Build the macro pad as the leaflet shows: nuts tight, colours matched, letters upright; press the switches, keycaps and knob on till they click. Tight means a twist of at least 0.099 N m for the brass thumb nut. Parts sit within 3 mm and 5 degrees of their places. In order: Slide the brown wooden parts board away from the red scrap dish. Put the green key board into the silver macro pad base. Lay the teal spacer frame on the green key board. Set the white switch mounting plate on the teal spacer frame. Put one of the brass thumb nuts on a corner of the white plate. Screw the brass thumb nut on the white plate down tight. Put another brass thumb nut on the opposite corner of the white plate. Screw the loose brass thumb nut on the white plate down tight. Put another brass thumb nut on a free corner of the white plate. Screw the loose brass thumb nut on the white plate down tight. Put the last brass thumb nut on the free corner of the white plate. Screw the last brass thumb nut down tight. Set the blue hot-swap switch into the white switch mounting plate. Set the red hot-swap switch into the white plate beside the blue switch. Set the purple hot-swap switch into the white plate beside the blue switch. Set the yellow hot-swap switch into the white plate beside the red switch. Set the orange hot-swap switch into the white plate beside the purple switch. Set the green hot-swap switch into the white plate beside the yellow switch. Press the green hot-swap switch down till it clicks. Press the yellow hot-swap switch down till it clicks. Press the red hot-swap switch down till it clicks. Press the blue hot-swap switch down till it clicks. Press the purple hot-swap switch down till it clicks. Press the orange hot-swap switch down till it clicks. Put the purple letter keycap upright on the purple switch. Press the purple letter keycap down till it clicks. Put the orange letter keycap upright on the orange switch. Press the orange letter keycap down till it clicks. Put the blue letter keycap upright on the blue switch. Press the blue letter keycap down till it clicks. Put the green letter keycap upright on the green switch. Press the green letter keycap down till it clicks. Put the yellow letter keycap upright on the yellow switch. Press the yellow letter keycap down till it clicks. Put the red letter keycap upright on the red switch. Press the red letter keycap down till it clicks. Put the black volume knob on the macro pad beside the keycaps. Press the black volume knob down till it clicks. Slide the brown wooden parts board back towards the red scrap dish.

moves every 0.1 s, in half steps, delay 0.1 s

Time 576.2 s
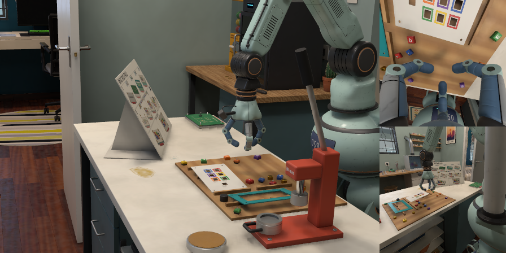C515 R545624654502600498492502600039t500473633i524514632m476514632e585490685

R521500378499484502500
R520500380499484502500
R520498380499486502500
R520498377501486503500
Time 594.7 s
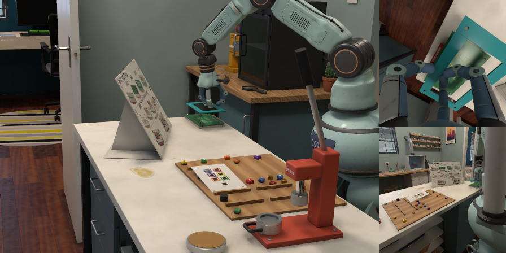C515 R527629810516599505406517469012t500474634i507505633m494505633e569515761

R496532509
R497518501
hold
R501500498
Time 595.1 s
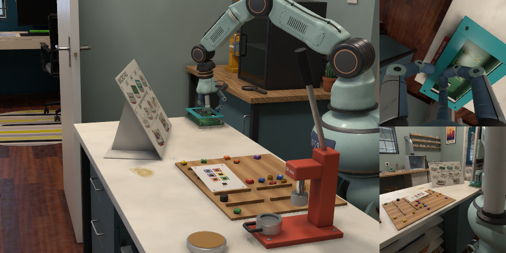C515 R526636814516599505406517469012t500474634i507505633m494505633e568521764

hold
hold
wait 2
R500506500
R500514500
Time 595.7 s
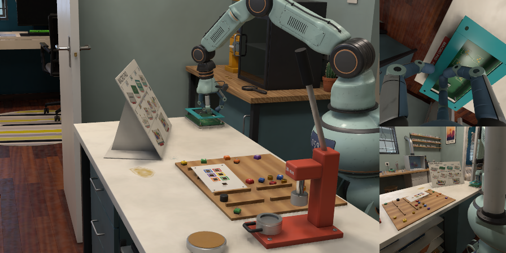C515 R526636814515599506406516469012t500474634i507505633m494505633e568520764

R500516500
R499512502
R500508500
R500508500
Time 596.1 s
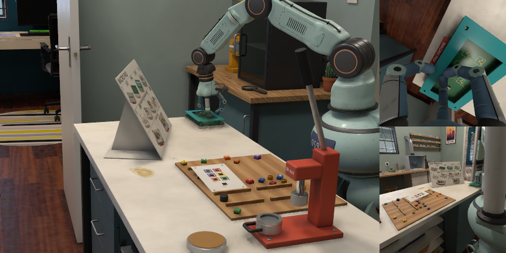C515 R526638814515599506406516469012t500474634i507505633m494505633e567522765

R500508500
R500506500
R502506501
R500504500
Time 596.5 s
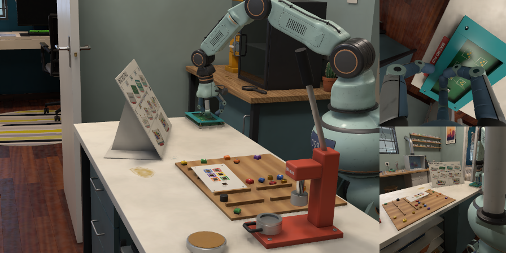C515 R526640814515599506406517469012t500474634i507505632m494505632e567523765

R500502500
hold
hold
Rt500506497i497497497m503497497
Rt500504498i504501499m495501499
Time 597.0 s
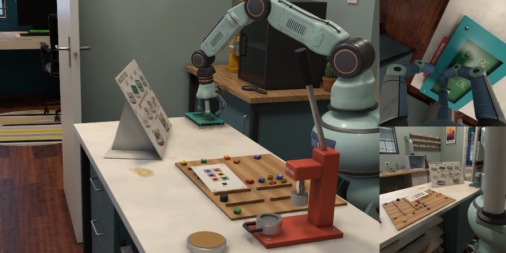C515 R526641814515599506406517469012t500474634i507505632m494505632e567523765

Rt500501499i512506500m488506500
Ri514507501m485507501
Ri513507501m486507501
Ri506503500m490506500
